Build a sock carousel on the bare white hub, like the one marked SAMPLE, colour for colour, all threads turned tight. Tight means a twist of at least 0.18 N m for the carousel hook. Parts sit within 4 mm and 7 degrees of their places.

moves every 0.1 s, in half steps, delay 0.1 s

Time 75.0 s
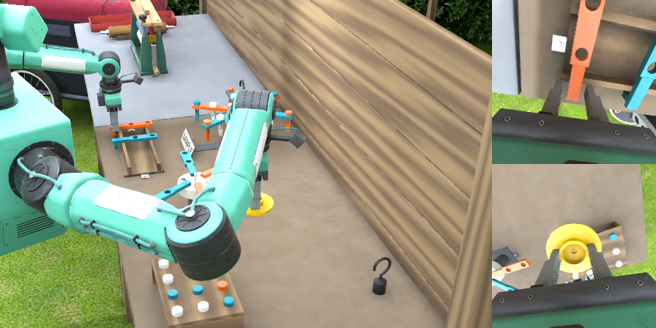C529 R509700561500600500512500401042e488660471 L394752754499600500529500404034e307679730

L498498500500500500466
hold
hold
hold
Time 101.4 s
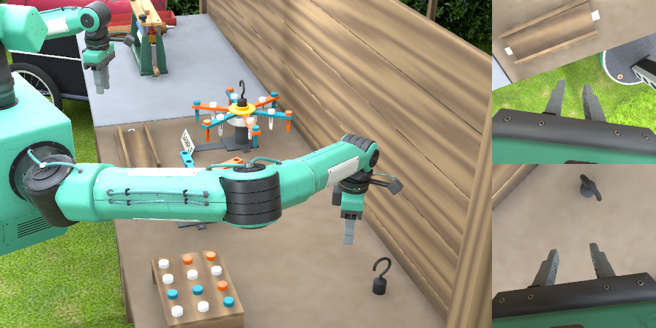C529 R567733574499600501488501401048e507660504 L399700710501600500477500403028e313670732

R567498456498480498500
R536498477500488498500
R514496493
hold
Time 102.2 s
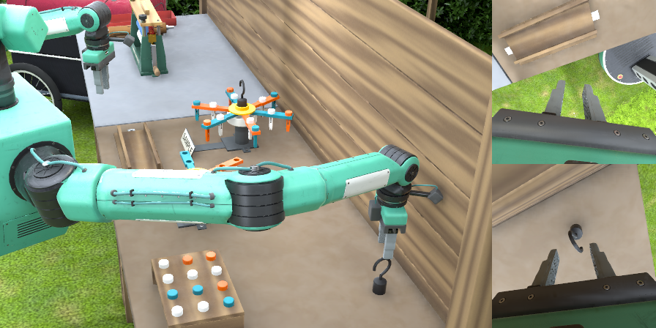C529 R583733563499600501503501400048e509663507 L399700710501600500477500403028e313670732

R496498501
R495498503
hold
hold
hold
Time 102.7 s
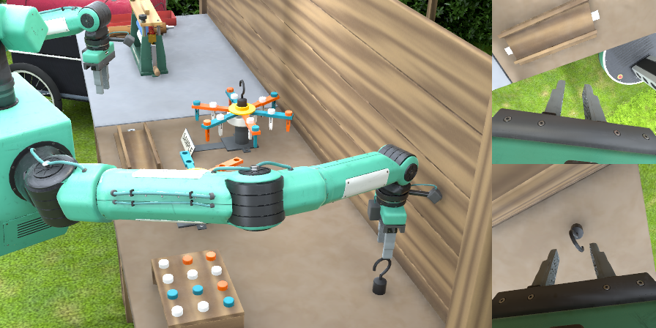C529 R582733564500600501503501400048e509663508 L399700710501600500477500403028e313670732

R495500495498500500500
R494508490
R496528491
R497550495
R498564498
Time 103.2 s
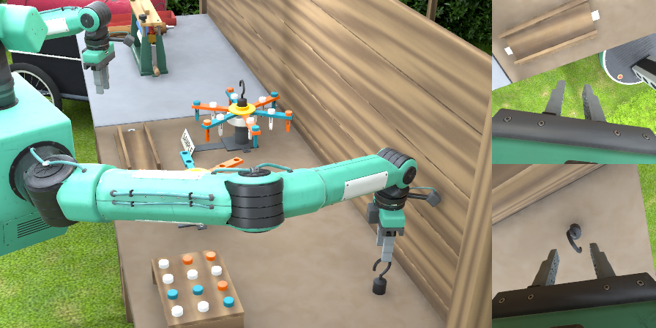C529 R582736563500600500503500400048e509664507 L399700710501600500477500403028e313670732

R500570500e505522515
R498568500
R498562500
R498542500
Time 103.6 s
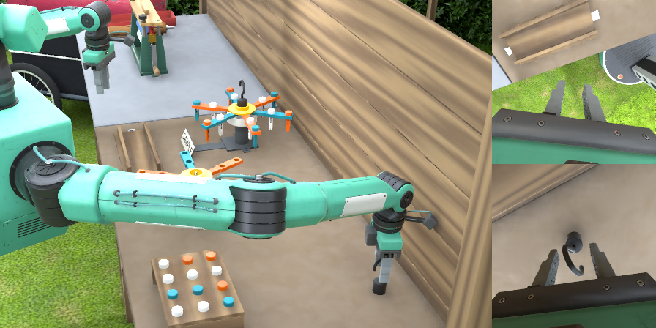C529 R582751562500600500503500400048e510669509 L400700710501600500477500403028e313670732

R498522500
R498508500
hold
hold
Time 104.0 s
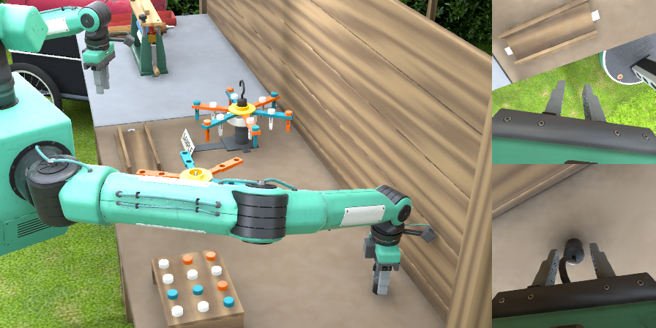C529 R582758562500600500503500400048e510672510 L399700709501600500477500403028e313670732

R498496500500500498460
R498496500500500498460
R498498498500500500466
hold
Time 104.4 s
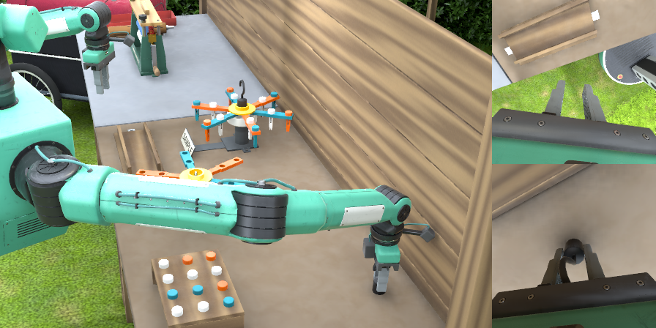C529 R582758563500600500503500400029e510672510 L399700710501600500477500403028e313670732

hold
hold
R496482501
R488464506500496500500
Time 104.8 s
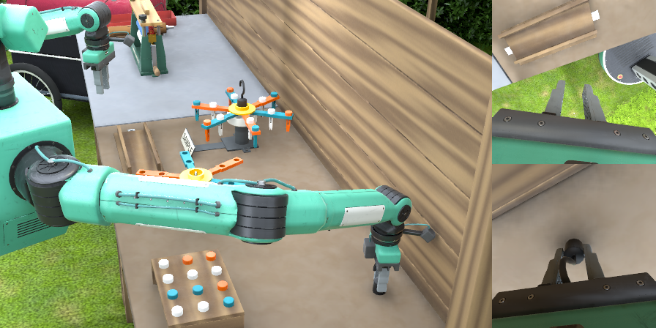C529 R582758562500600500503500400029e510672510 L399700710501600500477500403028e313670732

R467432519500488500500
R443408536500476500500
R418392553500466500500e485446476
R401392566498458500500
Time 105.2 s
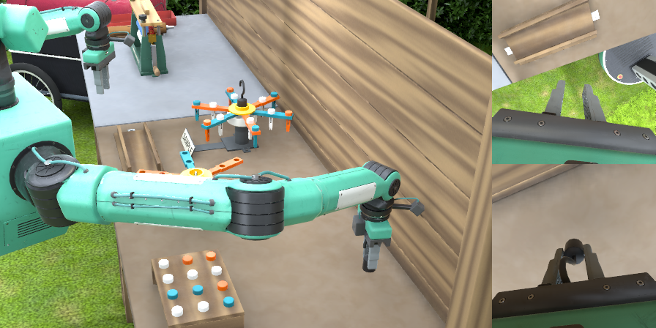C529 R574742568500600500516500401029e509666505 L399700709500600500477500403028e313670732

R393396572498454500500
R391408572500454502500
R391440572500454502500
R393470572500452502500e502476525
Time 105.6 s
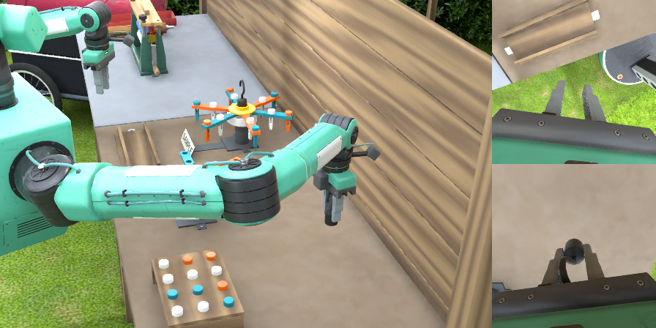C529 R551722584501600500548499412029e506656502 L399700710501600500477500403028e313670732

R393490574500452502500e507480534
R393496574500454500500e509484541
R393500572500454500500e511490550
R393500572500454502500e510488554
